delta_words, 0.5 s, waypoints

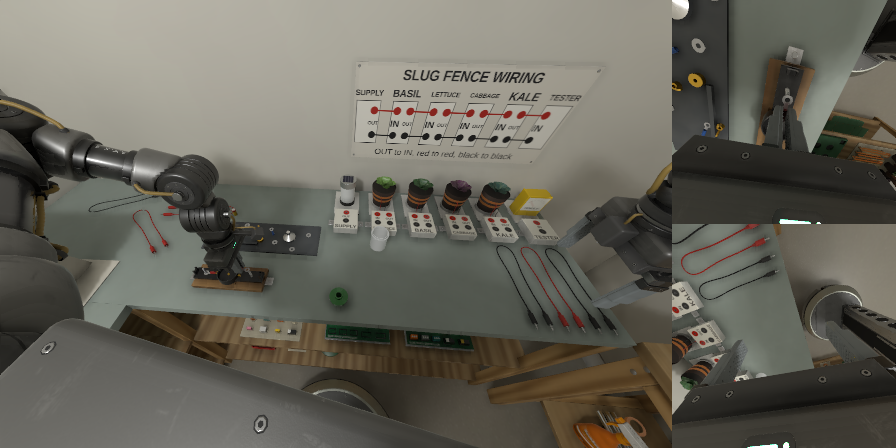R 436 347 202, 0 100 0, -18 0 -98, 110. L -269 542 321, 0 100 0, -7 0 -100, 6. Base. Camera 618, 0 75 66, 100 0 0

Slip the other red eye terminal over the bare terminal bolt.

R right 0 L right 3 down 12 away 1 close 6 B500500500
